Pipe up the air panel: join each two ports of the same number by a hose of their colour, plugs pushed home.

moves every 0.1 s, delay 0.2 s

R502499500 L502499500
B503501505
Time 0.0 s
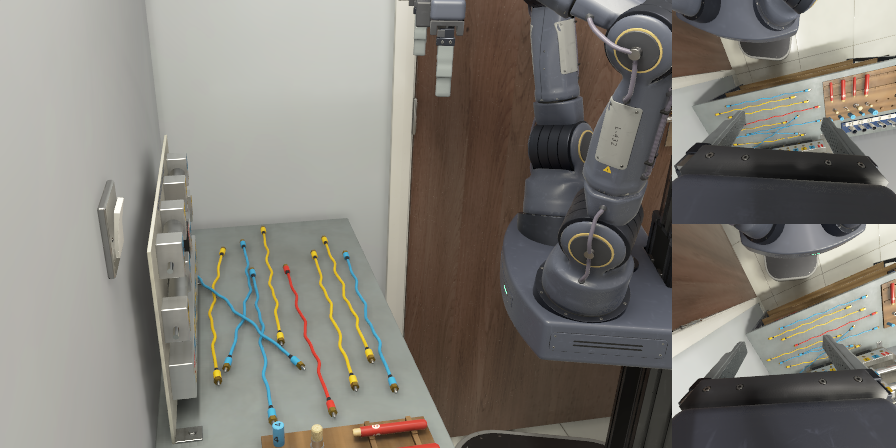C525 R540562583500600500487500401110e606534613 L541563512500600500487500401110e601537474

B509505519
B517511537
L498501498 B524516552
B528518559
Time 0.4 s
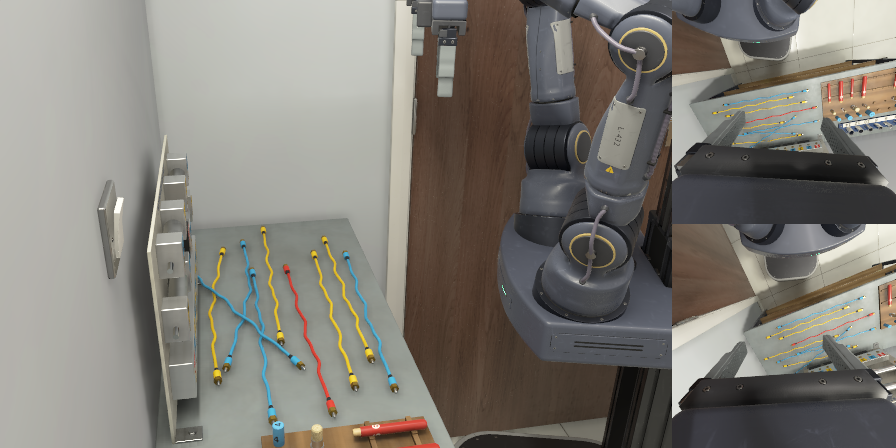C525 R536562577500600500492500400110e598534610 L541562506500600500492500400110e601537470

R500500499 B529519563
B527518560
B523515550
B517510536
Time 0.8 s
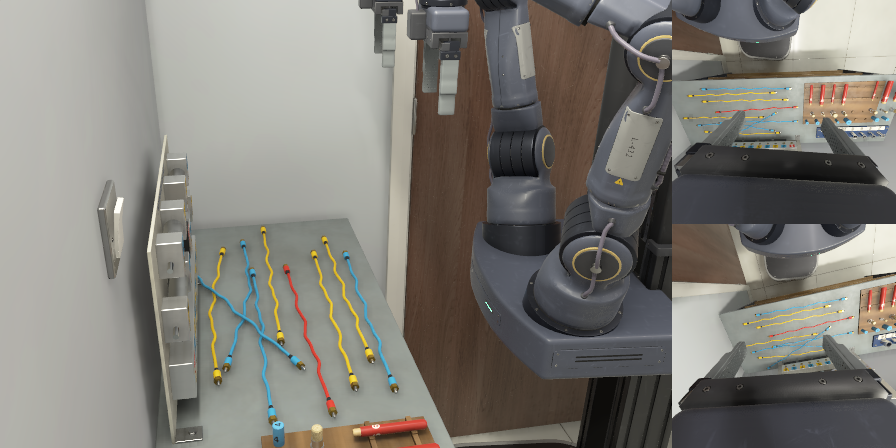C525 R520563555500600500509500400110e580534601 L536563486500600500508500400110e602537463

B508505519
hold
hold
hold
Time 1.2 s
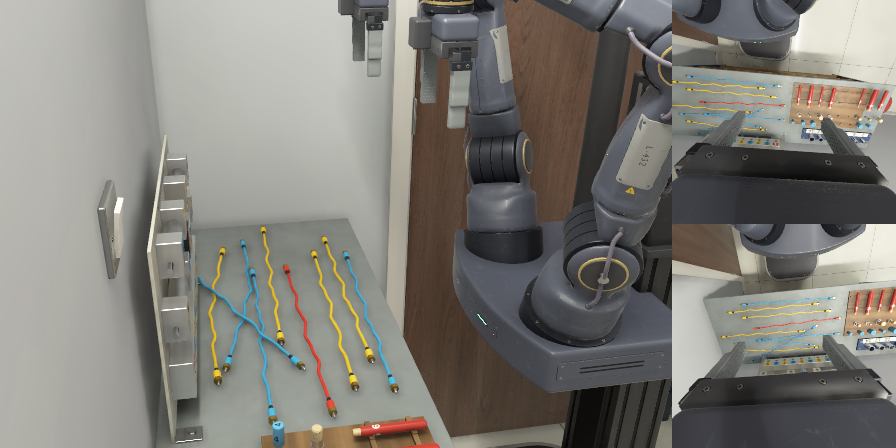C525 R514562542500600500518500402110e567534591 L536563475500600500517500402110e605537456

hold
hold
hold
hold
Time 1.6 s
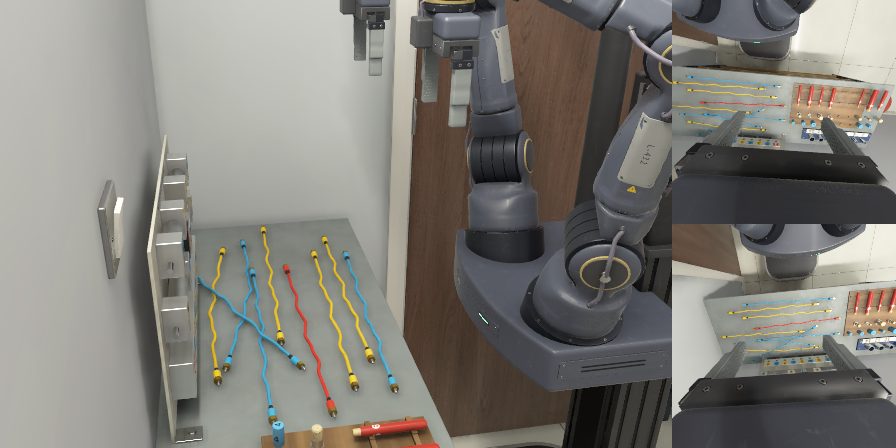C525 R514562543500600500517500402110e567534591 L536563475500600500517500402110e605537456

R493510504499500506460 L491511505499499507460
R484521507497501512460 L479522509498498513460
R480526510496501516460 L473527512498498516460
R478526511497502517500 L471526512497498517500
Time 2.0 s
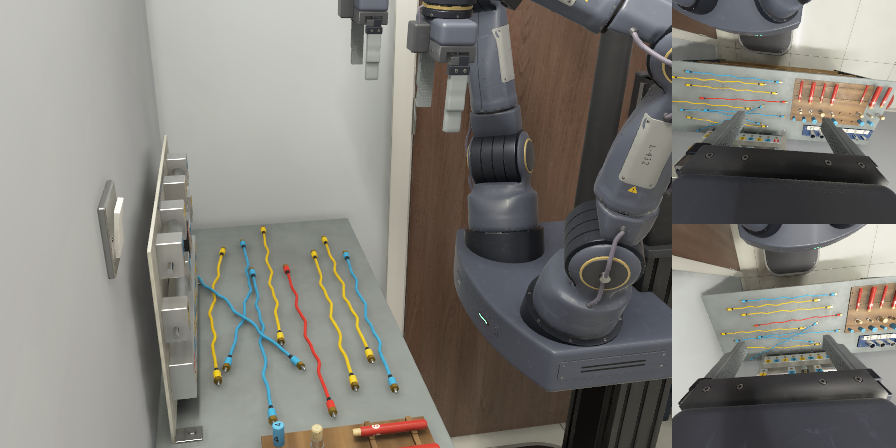C525 R511566543495600499517500401110e568534592 L533566476494600499518500402110e606537456

R477527511497502517460 L470527512497497518460
R476527510497501516460 L469527512497497517460
R476528511498501517460 L468528513496497517460
R475527511498502517466 L467527514496497517468
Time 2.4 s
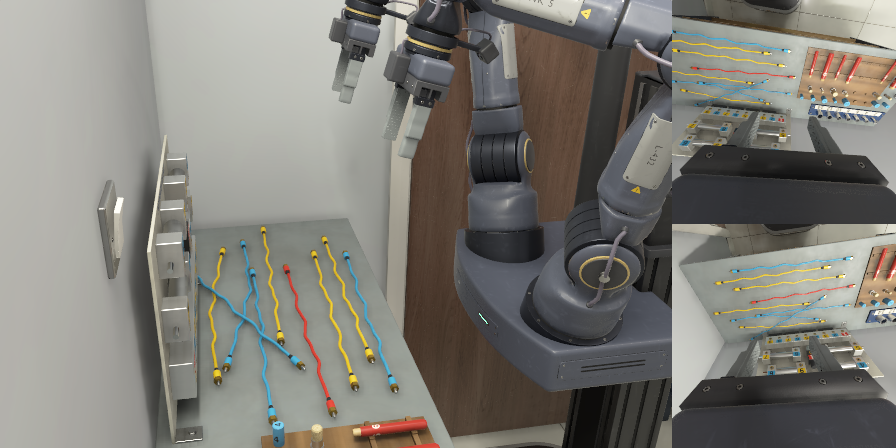C525 R501578548471595495515499401064e574535603 L520578481470595494522501402063e609538456

R476527511498502516500 L467527514496497516500
R476527511498502516500 L467526513496497515500
R477525510498502515500 L468524512496497514500
R478524510499502514500 L469524513496498514500
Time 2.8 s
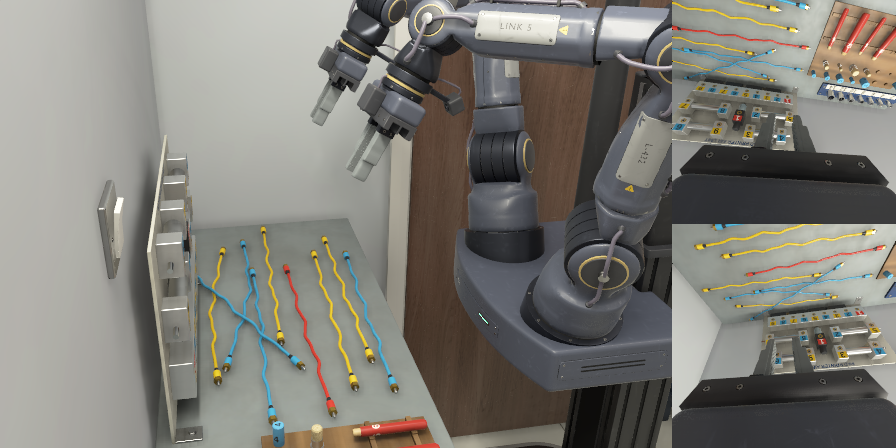C525 R490590552449586493513500401023e577537609 L506590487450585486526500404024e605537456

R479522510499502513500 L471523512496498513500
R483519508499501511500 L475519510497498511500
R491512504499500507500 L485511507
R498503501
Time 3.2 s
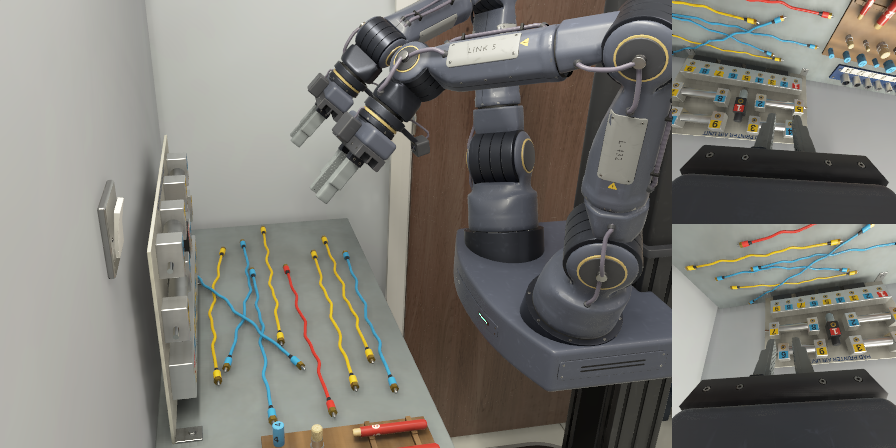C525 R480600556433573493510500400023e578537610 L492600491435573479530500405024e594536460

L502499500500500501500
hold
hold
hold
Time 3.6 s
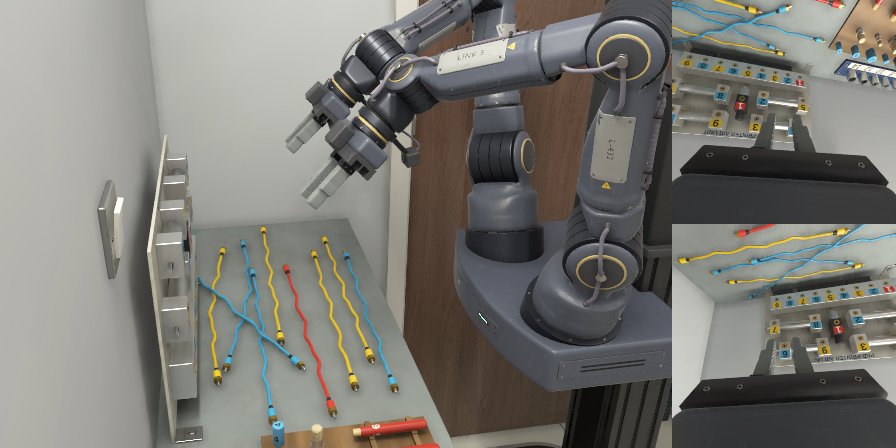C525 R479602557430571493510500401023e577537609 L490602493433571479530500405024e590536461

hold
hold
R503499500 L502499499
hold
hold
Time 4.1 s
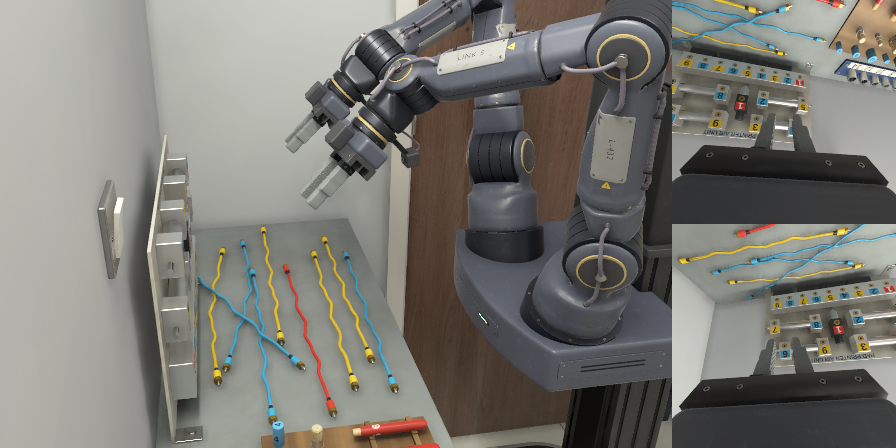C525 R479602557430571493510500401023e577537609 L490602493433571479530500405024e590536461

R501499500 L501499500
hold
R501500501 L502500500500499500500
R498505504501501501500 L503507499500492502500
R496511508502503502500 L504515498500485503500
R494516510502503503500 L504520498499482503500
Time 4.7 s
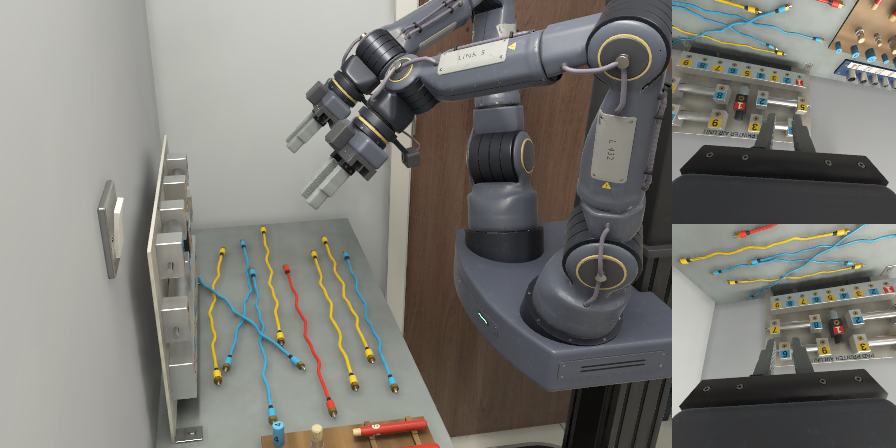C525 R479602557430571493510500401023e577537610 L490602492433571478531500405024e590536461

R493517511502503503500 L504521498499482503500
R492518512502503503500 L504523499500481503500
R492519512502503503500 L504524499500481503500
R491520513502504503500 L503525500500481502500
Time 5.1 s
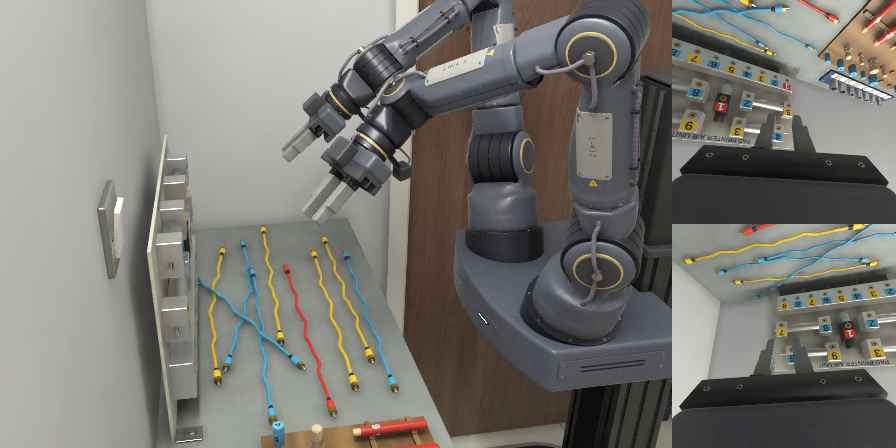C525 R476609561427568498506503400023e575536607 L491610492437568462553501415024e581537467

R489520513502503503500 L503527501500482501500
R489521513502503502500 L502528500500482501500
R489522513 L502527501500481501500
R487522514501502501500 L502528502501481501500
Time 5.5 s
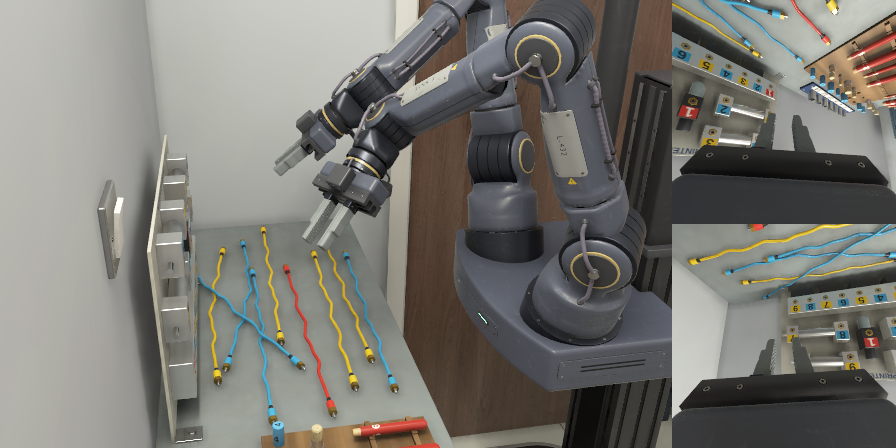C525 R471619568424565504500507400023e568535599 L492623491450566443577503436024e565541480

R486522514501502501500 L502529503501481501500
R486522514500502501500 L502528502501481500500
R486521514499501500500 L501527503501481499500
R485521514499500499500 L501527504501481499500
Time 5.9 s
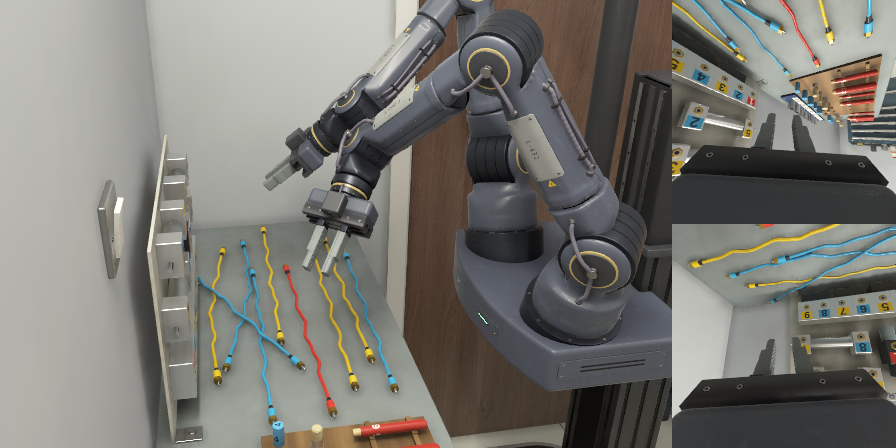C525 R465628573424564507498508400023e561536594 L493634492465566433590505457024e555546487

R485520514498499499500 L501526504501482500500
R485518514497499498500 L500525503501482500500
R485516514497498497500 L499524503502482499500
R485515515496497497500 L498524503502481499500
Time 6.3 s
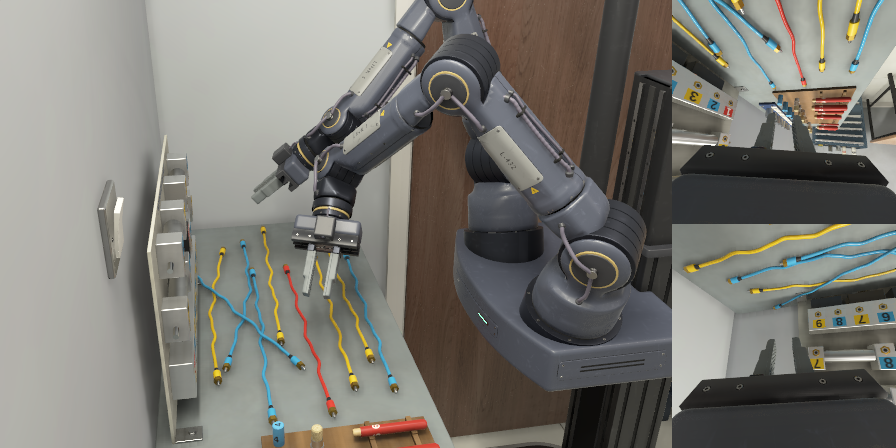C525 R458637579424565506497506400023e551540593 L493646494486567427599504485024e544556496

R486513515495497497500 L498523503502481499500
R488511515495497497500 L497521502502482499500
R489511515495496497500 L495520501502482499500e480530499
R491510515494496497500 L493519500502484499500
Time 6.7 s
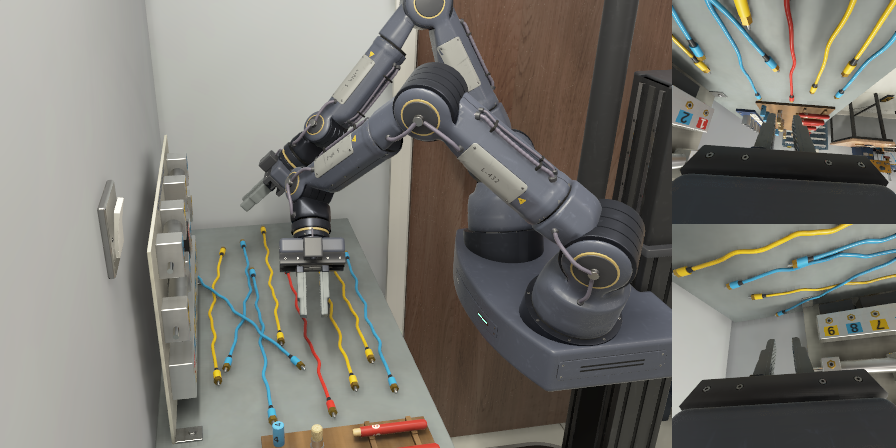C525 R451645586428569498501499400023e543545600 L491658496510569428599502516024e533570501

R492509514494496498500 L491518499502487499500
R494509513494495500500 L487517498501492500500
R496508512495496501500 L485515497
R498504508497498501500 L491509498
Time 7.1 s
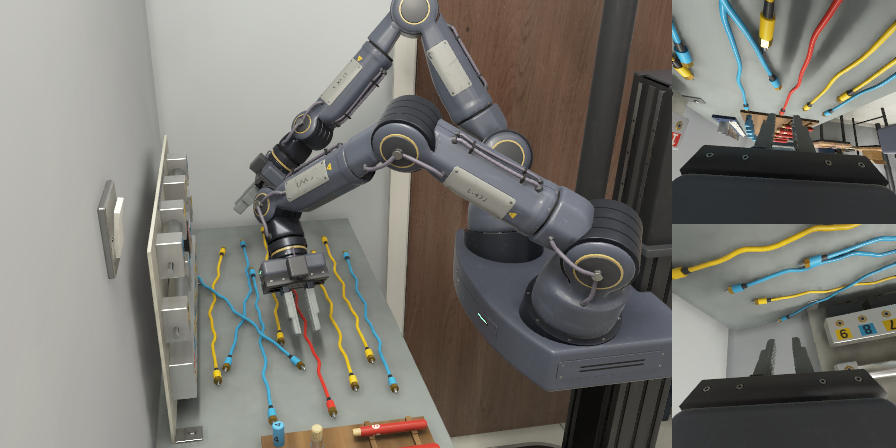C525 R447649592431571490506491401023e540550609 L488665496525570433593500536024e528579500

hold
hold
hold
R501499500 L501499499
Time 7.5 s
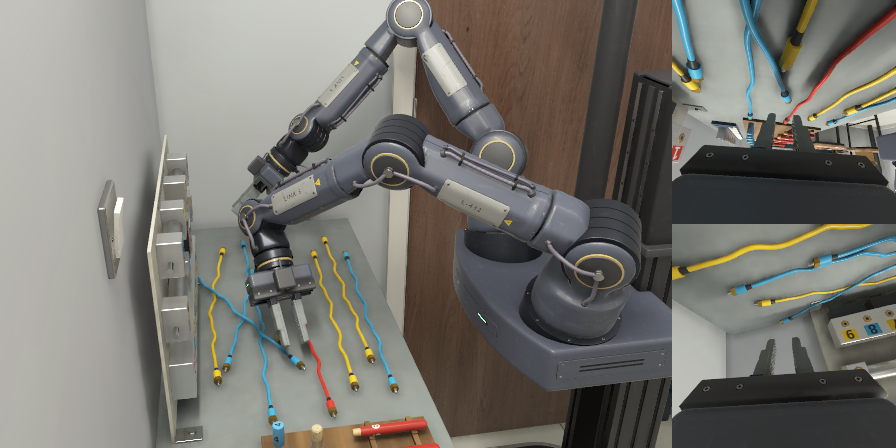C525 R445652595431570483510487401023e540555620 L484670495527570434592500538024e525585501

hold
L501501499
L501511499501499500500
L501520499501498500500
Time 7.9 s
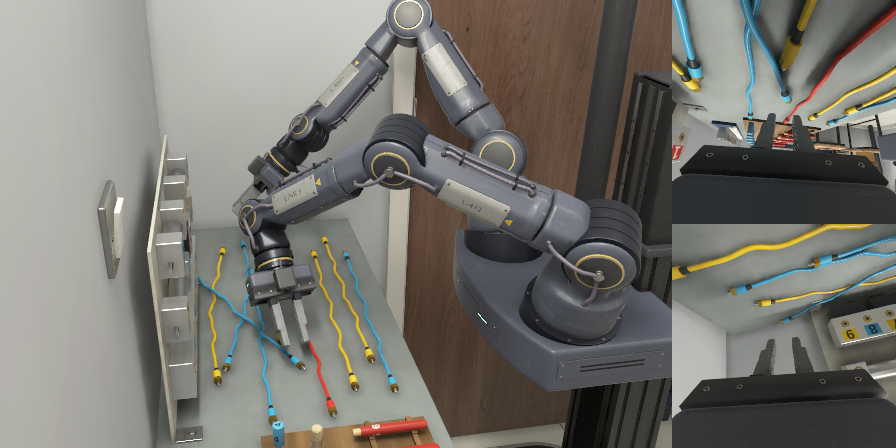C525 R445652596431570483510487401023e540555620 L484669495527570434592500538024e525585501

L501523499
L501519499
L501510499
hold
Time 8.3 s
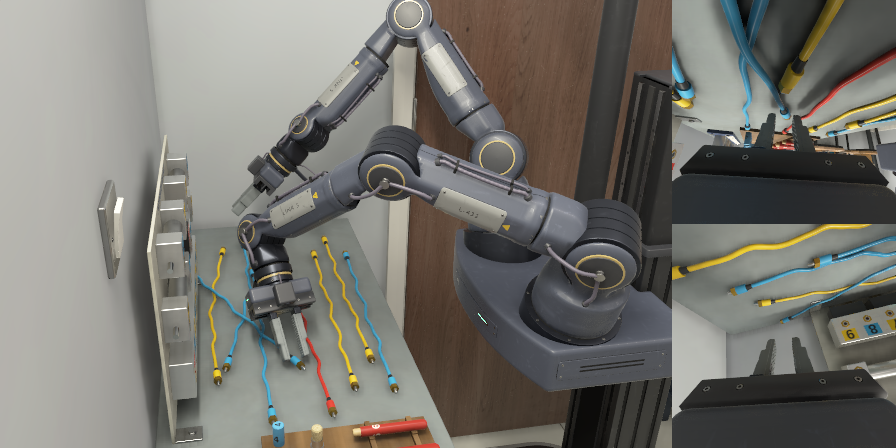C525 R445652596431570483510487401023e540555620 L484678495528571435592500540024e523591502

hold
L501501500500500500477
hold
hold
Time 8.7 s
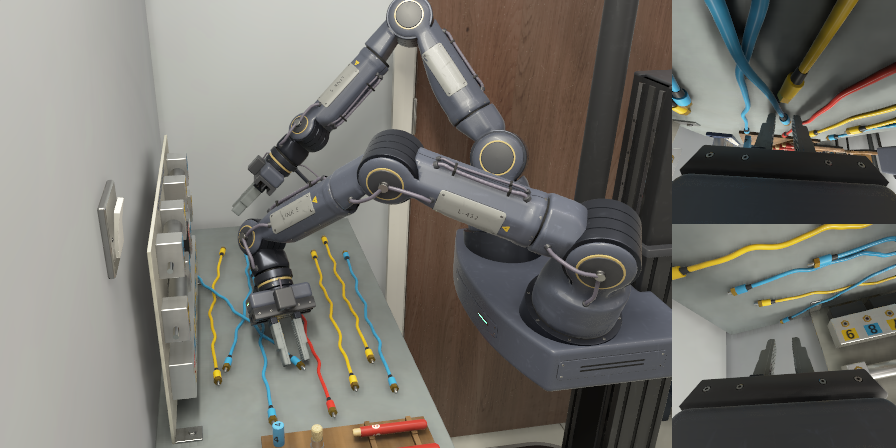C525 R445652596431570483510487401023e540555620 L484679495528570435592500540024e523592502

hold
hold
hold
hold
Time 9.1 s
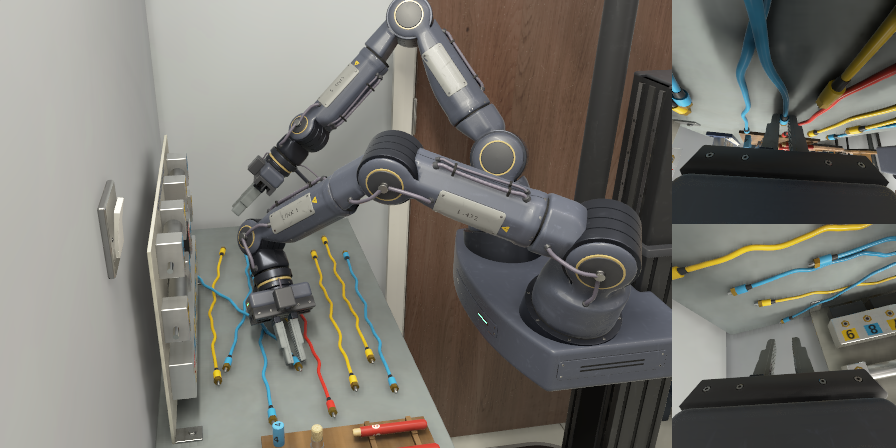C525 R445652596431570483510487401023e540555620 L484679495528570435592500540012e523592502

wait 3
R501504497500502503500e497510514 L505493500
R501510494501505506500e495521526 L509485502501502500500
R500512493502507506500e491524523 L515480509501508501500
R498510491503506505500e486520510 L520482516500513500500
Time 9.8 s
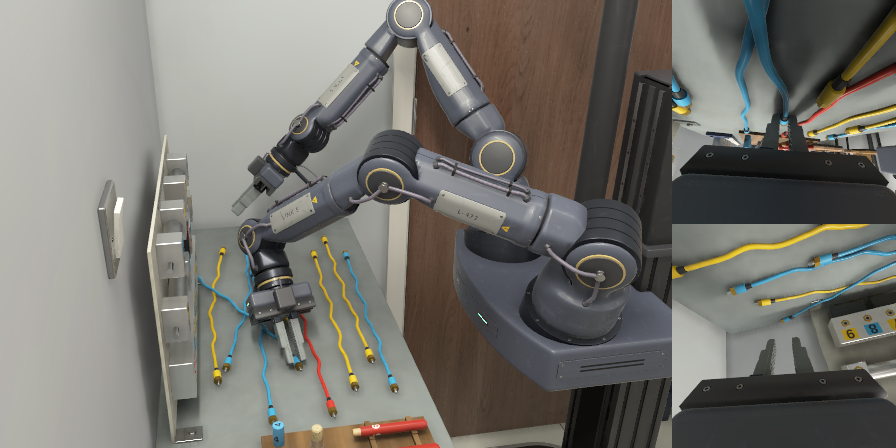C525 R445653595428568485508487401023e539559625 L485677495528570435592500539011e524588502

R495510489504506503500 L522487519500516500500
R492511489504506502500 L521493520500517500500
R488510489505505500500 L520495519500517500500e512484510
R485510490505504498500 L520495520500517500500e512485509
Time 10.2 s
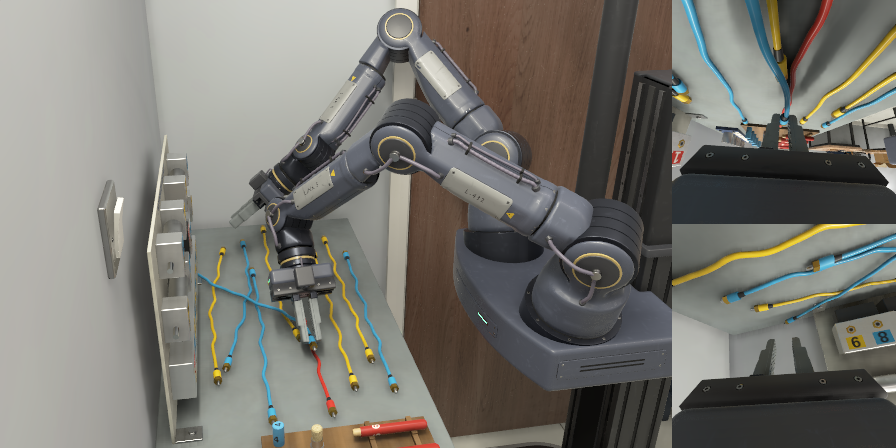C525 R443658591424564495500492400023e532566626 L493671502514571431598500520011e531577506

R483509489504502496500 L520496520500517500500
R481509490503501495500 L519496520500517500500
R479509490502500495500 L520496520500517500500
R478510489501500496500 L519496519500516500500
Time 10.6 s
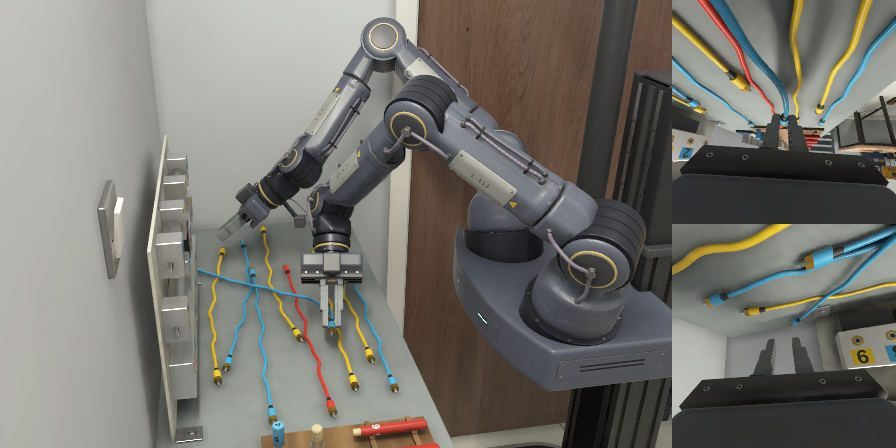C525 R437663587425567502495498400023e525568619 L500670510498571429600500498011e535571509

R479511488 L516497516500513499500
R482511488 L512497511500510500500
R490506492500499500500 L507498505
R497501497 L503499501
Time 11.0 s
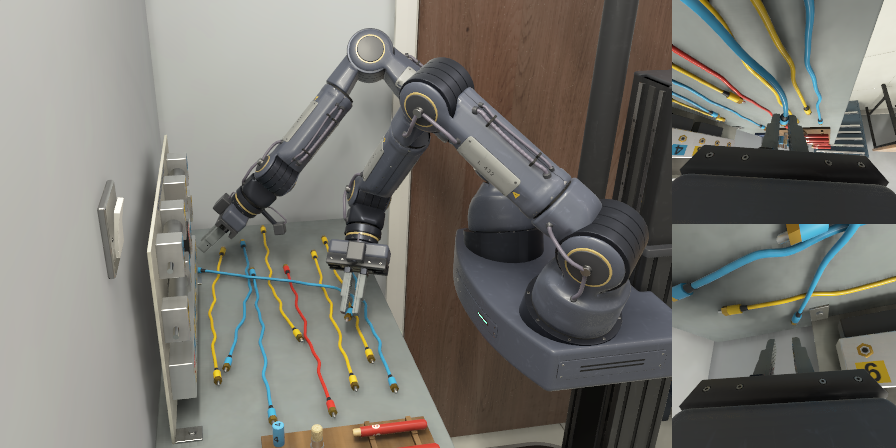C525 R426668582429571504495500400023e516574609 L508668519481571432596500473011e542566515

hold
hold
hold
hold
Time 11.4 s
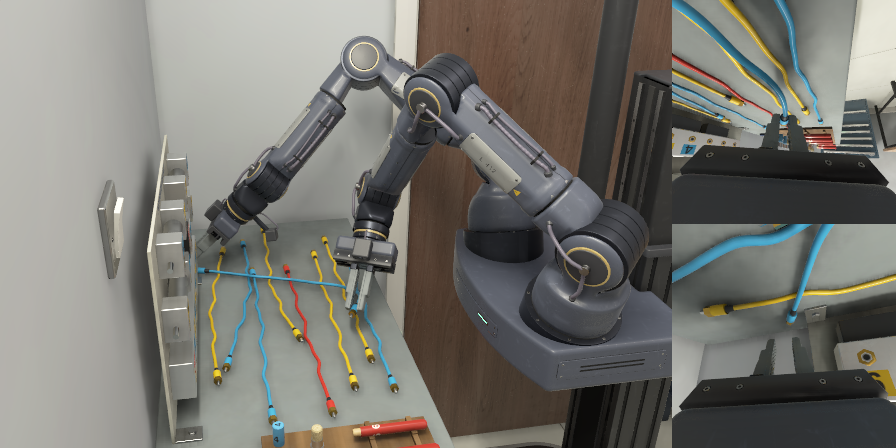C525 R424670581429571503495500400023e515574608 L509668520479570432595500470011e542565515

R506503493500497500500 L501499499500501500500
R509508487500494500500
R507510490
R503510496
R502511498
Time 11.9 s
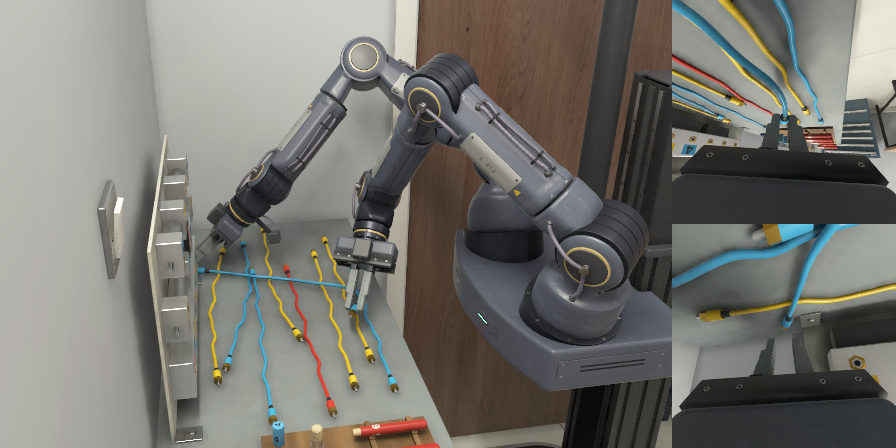C525 R426672578430571500501500400023e515576609 L509668520478570432595500469011e542565515

R501511500
R501506504e498505501
R501502506e500501502
R501499504e500501502
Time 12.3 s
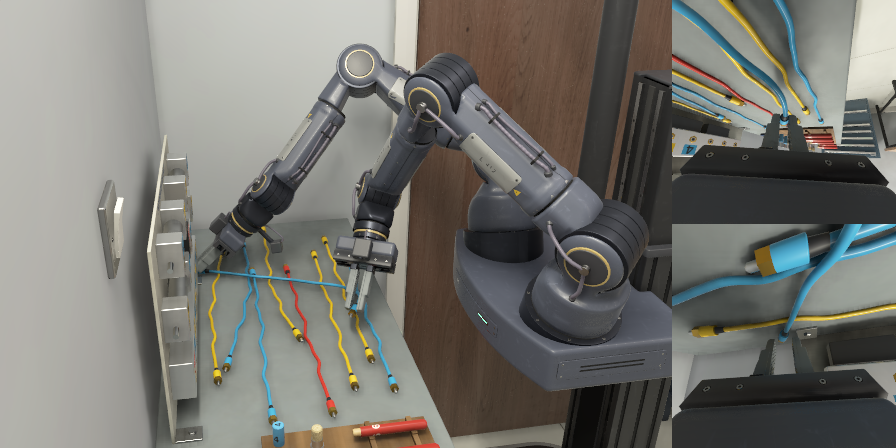C525 R427676577430571499501500400023e513579610 L509668520478570432595500469011e542565515

R501500502e499502501
R501504499e498504500
R501506499e497506500
Re498505501
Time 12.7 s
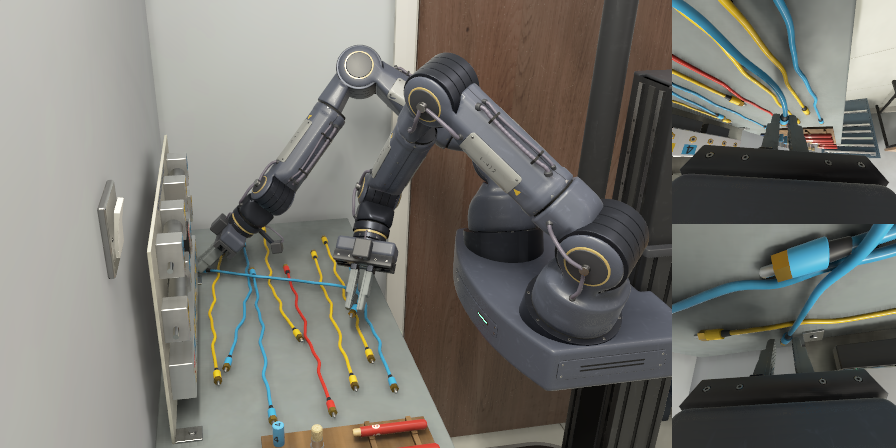C525 R427677579429571499501500400023e513579611 L509668520478570432595500469011e542565515

R501501500
hold
R501501500500500500477
hold
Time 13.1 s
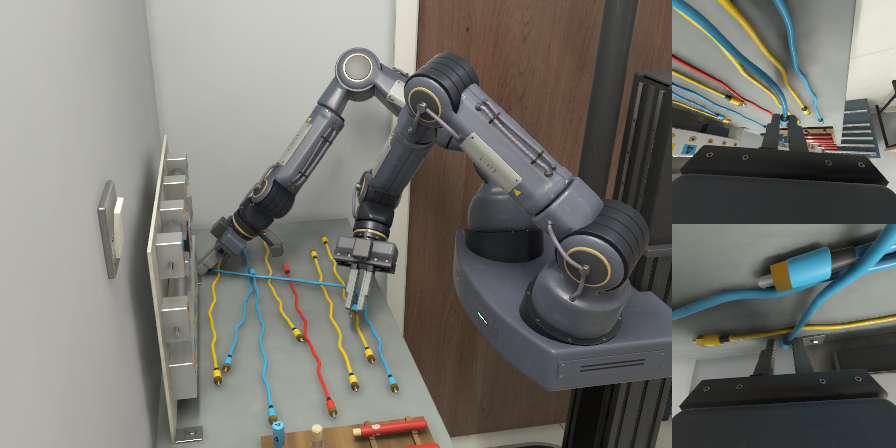C525 R427679579429571499501500400023e513581611 L509668520478570432595500469011e542565515

hold
hold
hold
hold
hold
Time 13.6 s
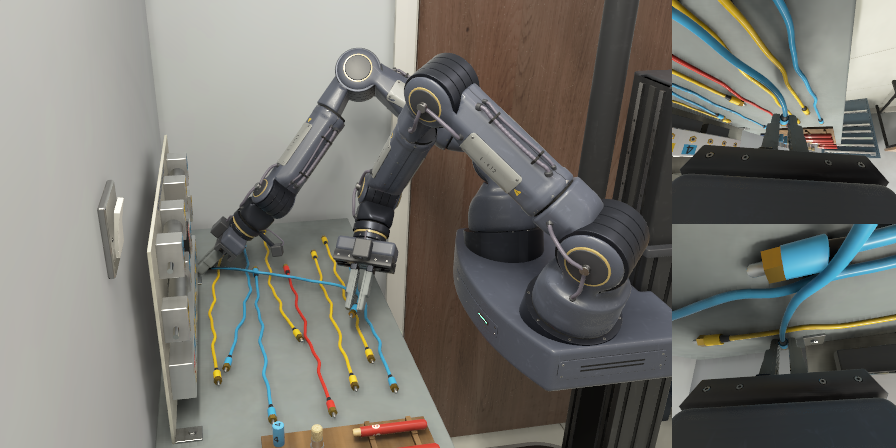C525 R427679579429571500501500400012e513581611 L509668520478570432595500469011e542565515

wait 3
R503490499 L492496490501508499500
R507478500 L483492481502515498500
R513468501 L479490475502518497500e500485469
R518467501 L478490475501519497500e501487468
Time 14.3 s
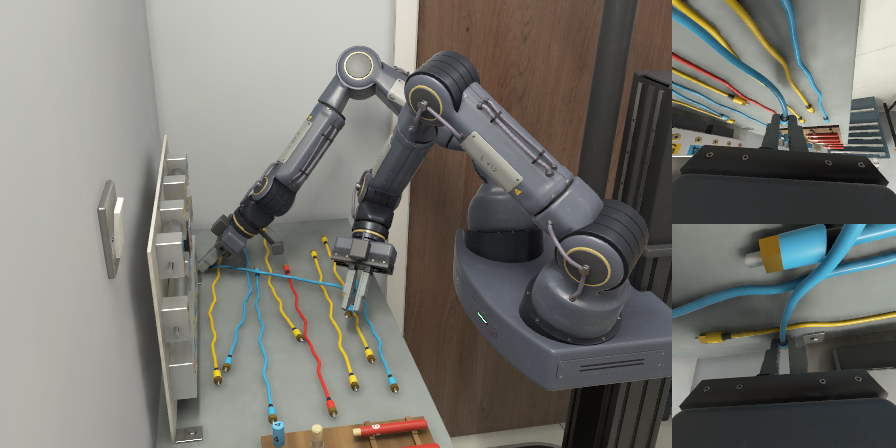C525 R428675580429571499501500400012e515577611 L505666516472572436591499459011e543562511

R521469500 L476491473501519498500e503487468
R523474496500501500500 L475492472501519499500e504488468
R524478492500502501500 L474493471501519499500
R524481489500502501500 L474494471501519499500
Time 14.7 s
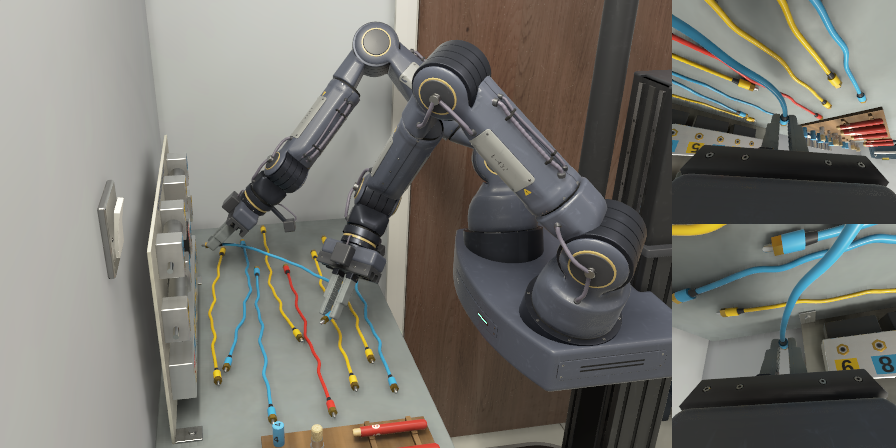C525 R436662580429571500500500400012e523565612 L494663505458574447576497435011e544556497

R525483487500502500500e513483493 L472495471501519499500
R525486486500503500500 L472497472501519500500
R525489484500503500500 L473499473500519501500
R525491483500503500500 L475500475500519502500
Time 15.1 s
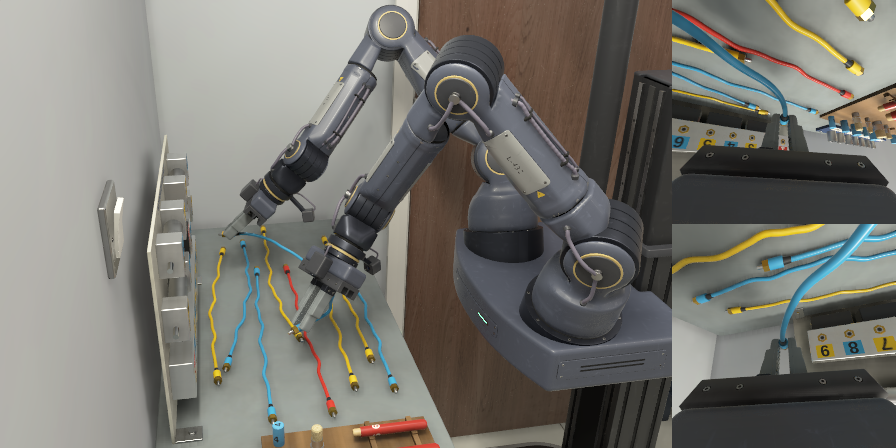C525 R445656575429570502497500400012e528560611 L484661494448575460558496419011e546554486

R525492482500504500500 L474501477501519503500
R524493482500504501500 L474503479501518504500
R522494482500503500500 L475503482501516504500
R522495482500503500500 L475503485501513504500
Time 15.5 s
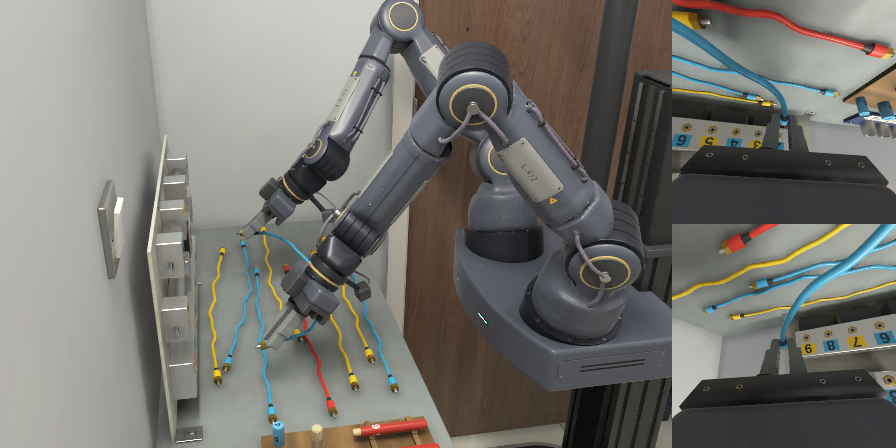C525 R456652568429570506492499400012e532555608 L472662484437574476533498406011e546554474

R520496484500503500500 L473501490501508503500
R518497486500503500500 L473500494
R511498491 L483499498
L495498500
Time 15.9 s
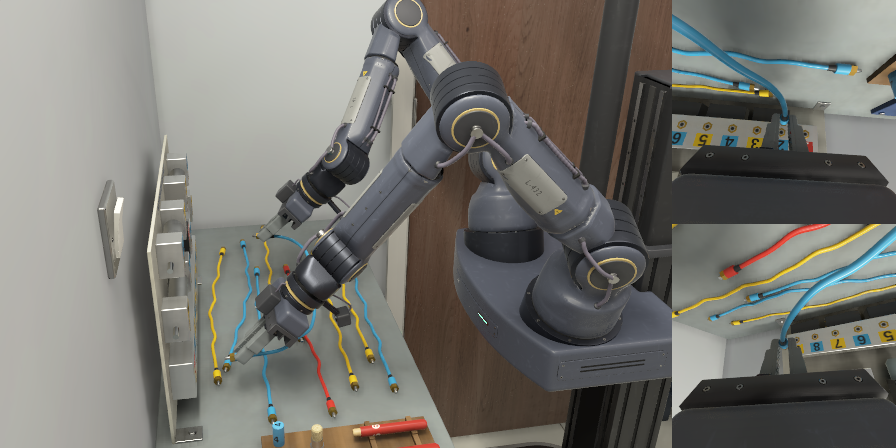C525 R465650560429570509487499401012e532553603 L459663478431571488518501402011e543559466

hold
hold
hold
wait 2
L495497499
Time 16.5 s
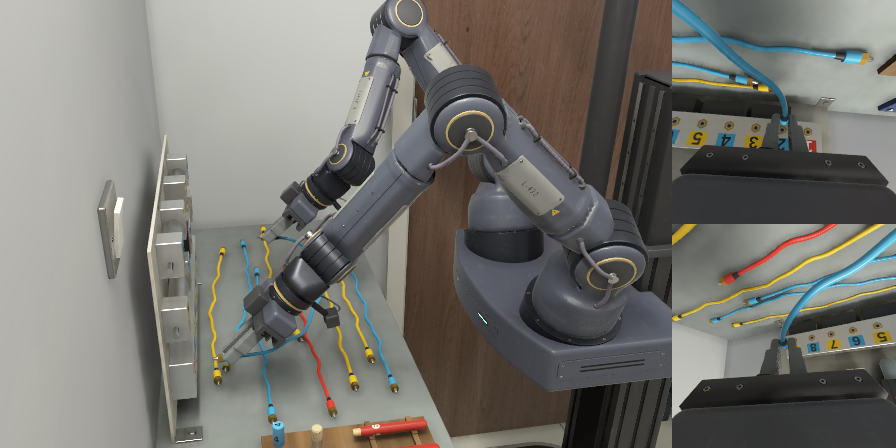C525 R466650559429570509486499401012e532553602 L457663478430571488518501402011e543559466

L488495498
L488496498
L490497499499499501500e496502510
L491498497e495503508
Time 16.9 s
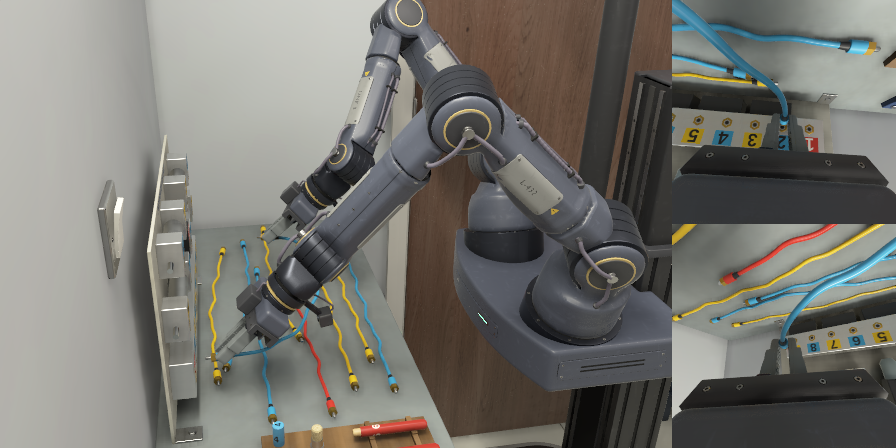C525 R466650559429570509486499401012e532553602 L454662477431571488518501402011e542560467

L490498497499500502500e495505504
L489498496e495506502
L487498495499499502500e494506501
L488498495e494506500
